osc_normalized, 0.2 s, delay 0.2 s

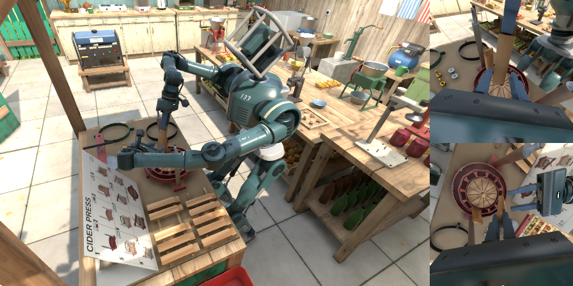R 457 -39 276, 31 17 -94, 66 67 34, 9. L 506 4 207, -63 -65 -43, -66 74 -14, 38. Base. Camera 621 760 846, -36 -68 -64, -90 43 5

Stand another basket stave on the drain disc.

[0.122, 0.073, -0.026, -0.085, 0.282, -0.070, 1.00, 0.045, 0.242, -0.200, 0.135, -0.350, -0.145, 0.37, 0.000, 0.000, 0.000]
